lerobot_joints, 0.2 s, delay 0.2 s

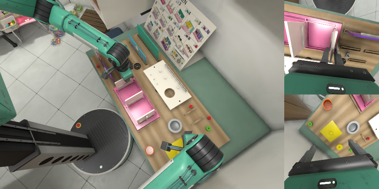R joints -5 28 5 106 29 -101 40, 426 -428 991, -1 0 -100, 59 81 0, 110. L joints 33 18 -77 91 37 -83 65, 429 17 912, 0 0 -100, 7 100 0, 18. Torso joints 940. Base. Camera 320 -348 1620, 16 32 -93, 81 -58 -6
{"right_j1.pos": -5.2, "right_j2.pos": 28.2, "right_j3.pos": 4.5, "right_j4.pos": 105.9, "right_j5.pos": 29.0, "right_j6.pos": -101.1, "right_j7.pos": 39.9, "right_grip.pos": 100, "left_j1.pos": 33.4, "left_j2.pos": 18.1, "left_j3.pos": -76.8, "left_j4.pos": 90.9, "left_j5.pos": 37.0, "left_j6.pos": -83.4, "left_j7.pos": 65.3, "left_grip.pos": 16, "t1.pos": 939.8, "forward.pos": 0.0, "left.pos": 0.0, "turn_left.pos": 0.0}

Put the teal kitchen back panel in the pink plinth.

{"right_j1.pos": -5.7, "right_j2.pos": 27.6, "right_j3.pos": 3.9, "right_j4.pos": 103.4, "right_j5.pos": 28.1, "right_j6.pos": -97.9, "right_j7.pos": 39.1, "right_grip.pos": 85, "left_j1.pos": 34.3, "left_j2.pos": 18.8, "left_j3.pos": -75.7, "left_j4.pos": 94.3, "left_j5.pos": 37.9, "left_j6.pos": -86.7, "left_j7.pos": 66.4, "left_grip.pos": 16, "t1.pos": 940.0, "forward.pos": 0.1, "left.pos": 0.1, "turn_left.pos": 0.0}
